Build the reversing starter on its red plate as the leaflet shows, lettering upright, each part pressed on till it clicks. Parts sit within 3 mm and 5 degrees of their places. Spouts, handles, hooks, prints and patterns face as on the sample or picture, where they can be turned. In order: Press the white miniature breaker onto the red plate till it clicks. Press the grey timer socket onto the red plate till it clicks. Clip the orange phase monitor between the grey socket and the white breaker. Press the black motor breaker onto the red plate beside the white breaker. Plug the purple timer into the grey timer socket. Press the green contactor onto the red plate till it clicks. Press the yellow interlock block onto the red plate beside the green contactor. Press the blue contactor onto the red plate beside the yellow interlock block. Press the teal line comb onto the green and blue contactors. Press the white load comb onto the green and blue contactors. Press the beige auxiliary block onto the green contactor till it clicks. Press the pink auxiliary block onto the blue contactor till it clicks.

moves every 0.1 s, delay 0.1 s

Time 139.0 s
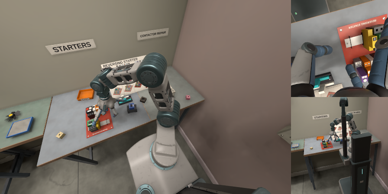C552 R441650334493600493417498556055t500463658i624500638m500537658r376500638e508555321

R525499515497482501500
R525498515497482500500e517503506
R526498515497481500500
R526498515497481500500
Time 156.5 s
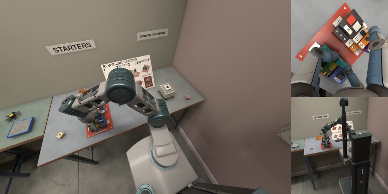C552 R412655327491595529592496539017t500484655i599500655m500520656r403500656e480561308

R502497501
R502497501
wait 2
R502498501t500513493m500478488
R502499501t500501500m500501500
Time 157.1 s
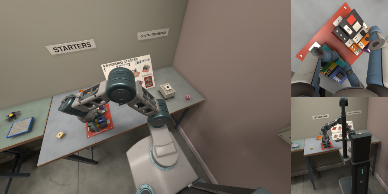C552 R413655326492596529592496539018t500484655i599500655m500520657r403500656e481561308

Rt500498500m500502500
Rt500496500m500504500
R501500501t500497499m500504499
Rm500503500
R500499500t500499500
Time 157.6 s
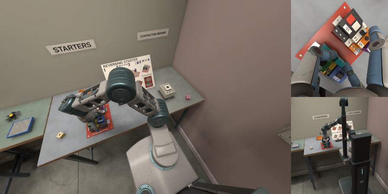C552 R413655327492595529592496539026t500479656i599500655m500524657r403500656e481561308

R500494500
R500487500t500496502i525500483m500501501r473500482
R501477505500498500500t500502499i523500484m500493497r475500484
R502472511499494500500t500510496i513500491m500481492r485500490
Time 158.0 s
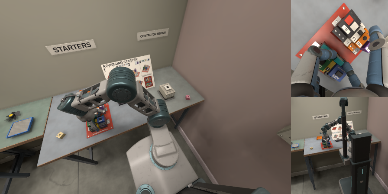C552 R413652327492595529592496539029t500477656i604500653m500526657r397500653e482560308

R505480519498489499500t500502499i507500494m500495498r492500493
R506492526497484499500t500506498i499500501m500490496r500500499
R506499528497482499500t500493504i505500496m500510505r495500496
R507502528497482498500
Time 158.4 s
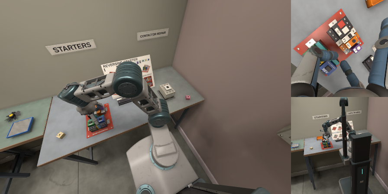C552 R414644332490596526587496550014t500482654i620500641m500515653r379500641e488557312

R508503528497482498500
R509503528497482498500
R510503528497482498500t500499500
R510503527497481498500
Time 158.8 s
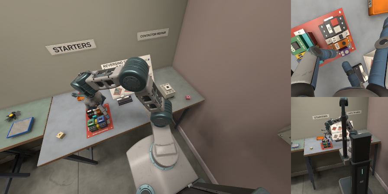C552 R417645346486598517567496574028t500477658i624500638m500523657r376500638e492557319

R511503526497481497500
R513503526497482497500
R514503525498482497500
R515503525498482497500
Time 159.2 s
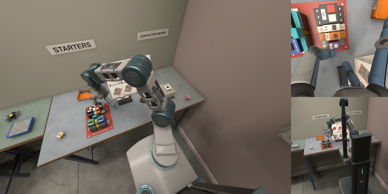C552 R421646355487599510547497588029t500476658i624500638m500524657r376500638e494559326

R517503523498482497500
R519503522499482497500
R521503519499482497500
R521503517499482497500
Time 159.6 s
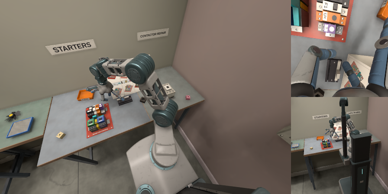C552 R429648367490599504518498598029t500476658i624500638m500524657r376500638e496560332

R523504516499482496500
R524503515500482496500
R524503514500482496500
R524503513500482496500
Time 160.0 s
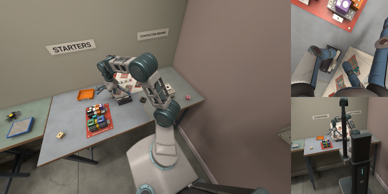C552 R439649374494600501491499600029t500476658i624500638m500524657r376500638e500561335

R524507513500483496500
R522511512501484497500e508506505
R515513508501489498500
R507512504500495499500
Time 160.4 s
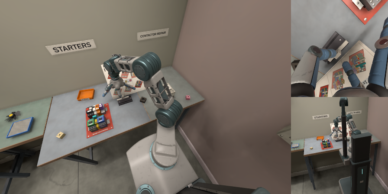C552 R449652379499600500466500594029t500476658i624500638m500524657r376500638e503562338

R501508501500498499500
hold
hold
hold
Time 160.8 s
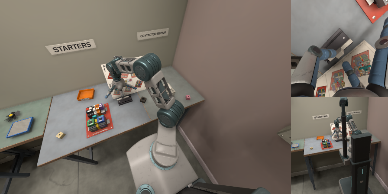C552 R451655380500600500460500592029t500476658i624500638m500524657r376500638e503563338

R500503500
R500507500
R500511500
R499513500t500505500m500495500
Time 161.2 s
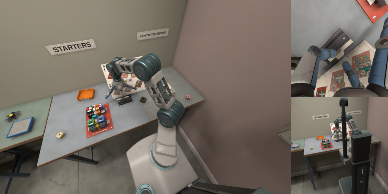C552 R451656380500600500461500592029t500476658i624500638m500524657r376500638e503563339

R500512500
R500509500t500505500m500495500
R500505500t500505500m500495500
Rt500505500m500495500
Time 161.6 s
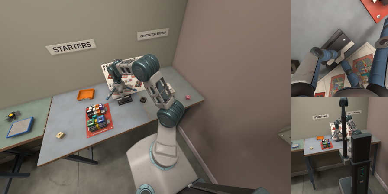C552 R451662380500600500461500592020t500481658i624500638m500519657r376500638e501565340

Rt500505500m500495500
Rt500506500m500495500
R500498500t500501499m500498499
R500493500t500511493i498500501m500483490r502500502
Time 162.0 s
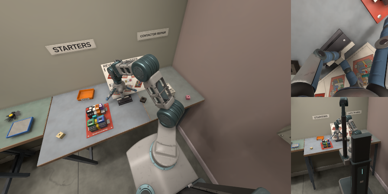C552 R451662380500600500461500592010t500486658i624500638m500515658r376500638e501565340

R500486500t500520486i495500504m500468477r505500505
R500474498t500526482i493500506m500461469r507500506
R499464494i493500505r507500506
R497460485i493500505r507500505
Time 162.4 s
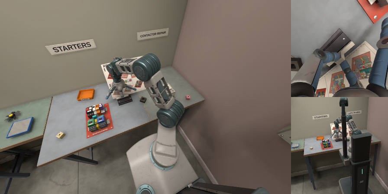C552 R451656380500600500461500592006t500488656i620500642m500513657r380500642e503563338

R496462475i493500505r507500505
R494472463t500524484i493500505r507500505
R493483453i493500505r507500505
R490492448i493500504r507500505
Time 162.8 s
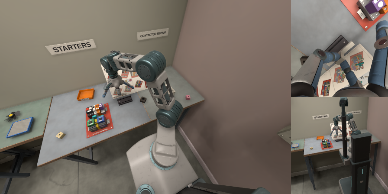C552 R449641370500600501461499592006t500488656i611500648m500513657r388500648e507557331

R488497447i493500504r506500503
R485500447i492500504r502500501
R480501448
R475500451i494500503r504500502
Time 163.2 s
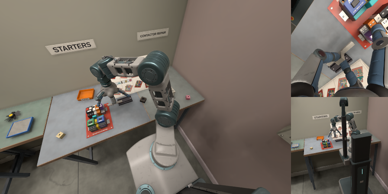C552 R445639350500600501461499592006t500488656i604500652m500513657r395500653e509553322

R471500454
R467500457
R464501459m500462469r503500501
R464502463e470508491
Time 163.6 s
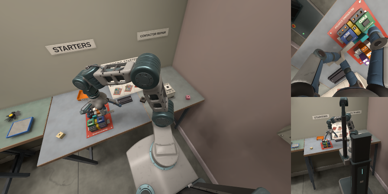C552 R432639327501600501461500592006t500488656i598500656m500513657r399500654e501554317

R468503469r503500501e472510492
R479506479
R489508489
R496506497
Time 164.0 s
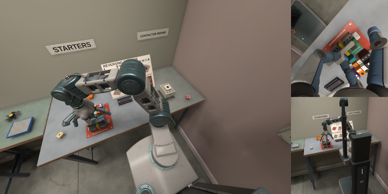C552 R420640314501600501461500592006t500488656i597500656m500513657r402500655e489557314

hold
hold
hold
R500505499501500501500
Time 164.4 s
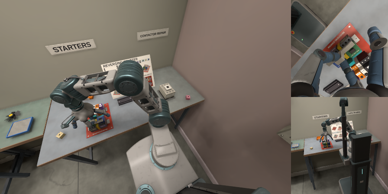C552 R419642313501600500461500592006t500488656i597500656m500513657r402500655e488557313

R501511499503500501500
R501516499503500501500
R500517500
R500514501
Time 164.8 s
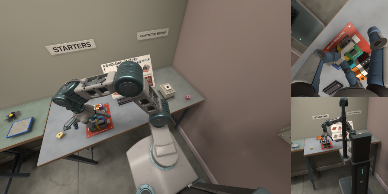C552 R419646313499600503461497592006t500488656i597500656m500513657r402500655e487558312

R500510500
R500508499
R501508500
R500509500
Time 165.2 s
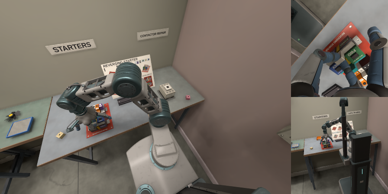C552 R419651313499600503461497592006t500488656i597500656m500513657r402500655e486559312

R500508500
R500508500
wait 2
R500510501
R500512501
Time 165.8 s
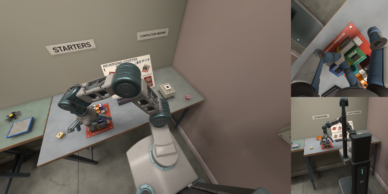C552 R418652313498600503461496592006t500488656i597500656m500513656r402500655e485559312

R500514500t500524484m500463471
R500516501
R500516501
hold
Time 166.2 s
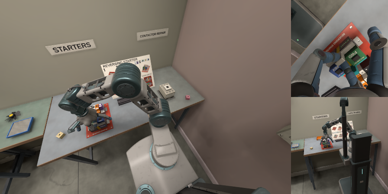C552 R418653313498600503461496592006t500489655i597500656m500513656r402500655e485559312

hold
R500507501
R500502501
R500500501
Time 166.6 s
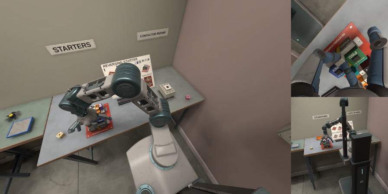C552 R418653313499600503461496592006t500489655i597500656m500513656r402500655e485559312

R500498501
R500498501
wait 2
Rt500513493m500479488
R500499501t500500499m500501500
Rt500498500m500502500
Rt500496500m500504500
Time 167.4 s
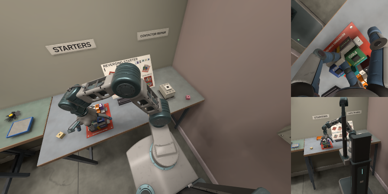C552 R419653313499600503461497592008t500487656i597500656m500514657r402500655e485559312

Rt500497500m500504500
Rm500503500
hold
R500495499t500498500i512500494m500502500r488500494
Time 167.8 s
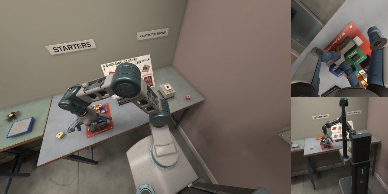C552 R419653313499600503461497592016t500483656i597500656m500518657r402500655e485559312

R499488499500499500500t500492501i518500490m500506500r482500489
R492480499500497500500t500485501i518500489m500514500r483500489
R482476499500495500500t500487501i513500491r486500490
R468486499499490500500i509500493r491500493
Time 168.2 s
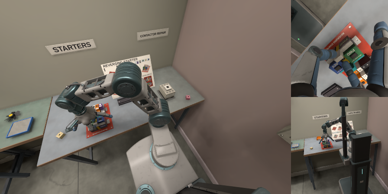C552 R417648313499600503459496591031t500475657i613500648m500525657r387500647e486558312

R456498498499485499500t500497500i508500493r493500494
R450506497500483499500
R449509495500482500500t500499500
R450509495500482501500
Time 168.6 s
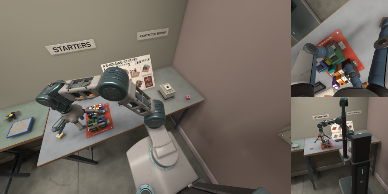C552 R401645312500600502442498582047t500467657i623500640m500533657r377500639e471563311

R450510495500482501500
R450511493499482500500
R451511490499482500500
R453513487500482500500
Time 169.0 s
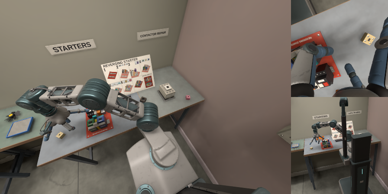C552 R379649309500600501423500563048t500467657i624500638m500533657r377500638e451574307

R456515483500483501500
R462519482500485501500
R470521484500487501500
R482519490500491501500
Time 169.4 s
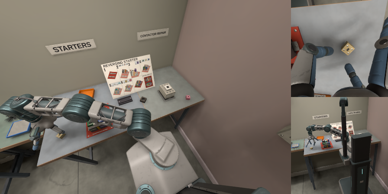C552 R361655303500600500409501542048t500467657i624500638m500533657r376500638e433589300

R493514496
R499507500
hold
hold
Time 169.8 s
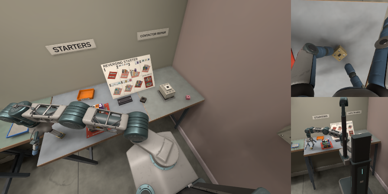C552 R356662300500600500406500535048t500467657i624500638m500533657r376500638e428595297

hold
R501503501
R500508501
R500512501e499508501
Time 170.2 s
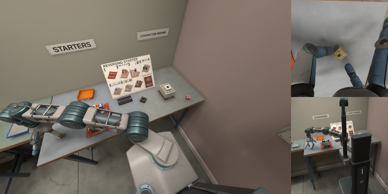C552 R356662300500600500406500535048t500467657i624500638m500533657r376500638e429595297

R500513500t500505500m500495500e499508501
R500512500501500500500t500511500m500489500e499506499
R500509500t500511500m500489500
R501506500t500510500m500489500
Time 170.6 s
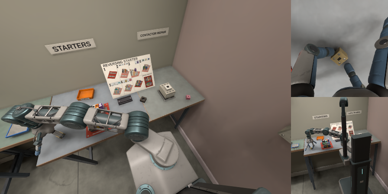C552 R356666300500600500406500535043t500469657i624500638m500531657r376500638e429597297

Rt500506497i499500501m500491496r501500501
Rt500515491i497500503m500476486r504500504
Rt500523485i493500506m500463474r507500506
R500499500t500525485i493500506m500462473
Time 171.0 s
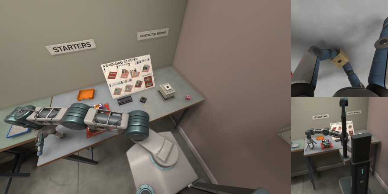C552 R356669300500600501406500535027t500478657i623500639m500523657r377500639e428598297

R500494500i493500506m500462474r507500505
R500487500i493500505r507500505
R501476500500503500500i493500505m500462473r507500505
R504466501500506500500i494500504r507500505
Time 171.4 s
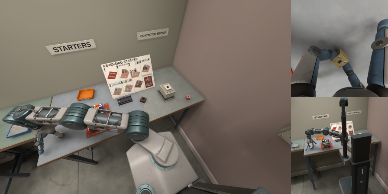C552 R356666300500600501406500535025t500479656i614500646m500523657r386500646e429597297

R511461503500511500500i493500504r507500505
R518461505500514500500i494500504r507500504
R528467509500517500500i494500503r506500504
R536474511500518499500i495500503
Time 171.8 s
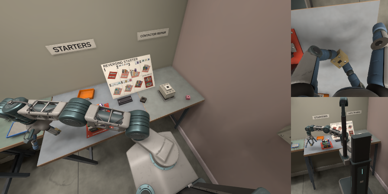C552 R361651301499600501412499548025t500479656i606500652m500523657r394500652e433588298

R542483513500517499500r504500502e540474520
R545491514499517500500i497500502r500500499e543475522
R547497515499518500500e545477520
R547499514499518499500i499500500r502500501e543478516
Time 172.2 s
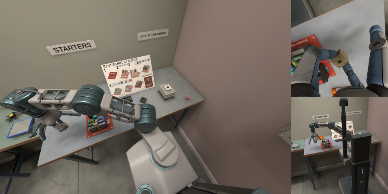C552 R375644306500600501426499567025t500479656i602500654m500523657r399500655e450576306

R546499514500517499500i501500499r505500502e542479513
R546500514500517499500
R543502513500516499500i498500501
R537504511499513499500
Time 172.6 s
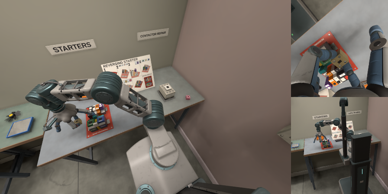C552 R397643313500600501449499586025t500479656i601500654m500523657r402500655e468566311

R524506508499508500500
R513507505
R505506502500501499500
hold
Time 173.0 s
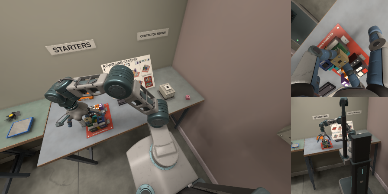C552 R408645316499600501460499592025t500479656i599500655m500523657r403500656e478562314

R500500500
hold
R500500500
R500503500501500500500
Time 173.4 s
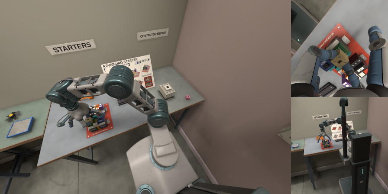C552 R409646317500600501461500592025t500479656i599500656m500523657r403500656e478563314

R500506499
R500507499501500501500
R500508500501500501500
R500508500
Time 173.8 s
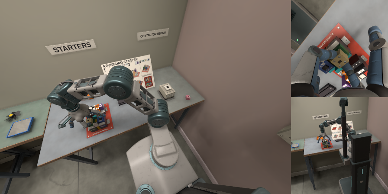C552 R408649317500600502461498592025t500479656i599500656m500523657r403500656e478563314

R500509500t500524487i499500500m500461472
R500510500
R500512500
R500512500t500525486i499500500m500462474
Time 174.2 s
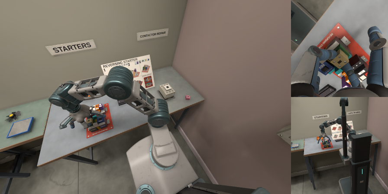C552 R408651317499600502461497592025t500479656i598500656m500522656r403500656e477563314

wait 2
R500507501
R500502501
R500499500
R500498500
